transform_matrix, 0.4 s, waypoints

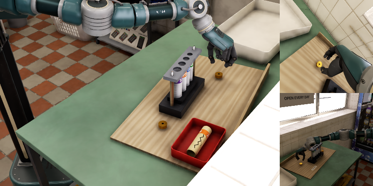R 791 -199 79, -2 0 -100, 93 -38 -1, 35, tips 15 22 124, 24 72 125, 6 72 125, -10 41 66, -21 39 59. Base. Camera 530 -1219 748, -3 79 -61, 100 -1 -5
matrix: 0.379 0.925 -0.018 0.791 0.925 -0.379 -0.004 -0.199 -0.011 -0.015 -1.000 0.079; gripper: 0.035; thumb: 0.015 0.022 0.124; index: 0.024 0.072 0.125; middle: 0.006 0.072 0.125; ring: -0.010 0.041 0.066; little: -0.021 0.039 0.059
base: 0.000 0.000 0.000

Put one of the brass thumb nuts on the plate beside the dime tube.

matrix: 0.371 0.929 -0.014 0.793 0.929 -0.371 -0.005 -0.199 -0.010 -0.011 -1.000 0.040; gripper: 0.037; thumb: 0.015 0.021 0.124; middle: 0.006 0.073 0.125; little: -0.021 0.040 0.060
